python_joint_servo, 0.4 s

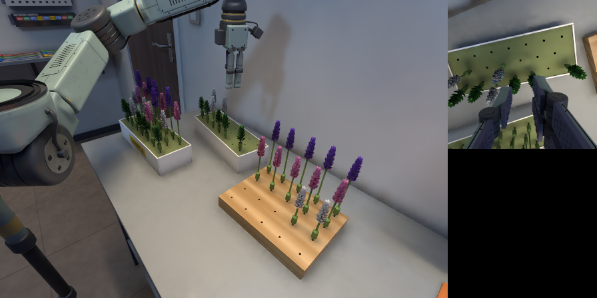R joints -55 112 72 87 68 107 -19, 728 68 252, 0 0 -100, -32 -95 0, 23. Torso joints 613. Base. Camera 297 -447 461, 51 64 -56, 79 -61 2
arm.servo_j([-0.967, 1.954, 1.262, 1.513, 1.187, 1.874, -0.338])
arm.gripper.move(0.023)
torso.move(0.613)
base.move(0.000, 0.000, 0.000)

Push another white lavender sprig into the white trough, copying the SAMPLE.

arm.servo_j([-0.856, 2.001, 1.255, 1.634, 1.106, 1.832, -0.580])
arm.gripper.move(0.026)
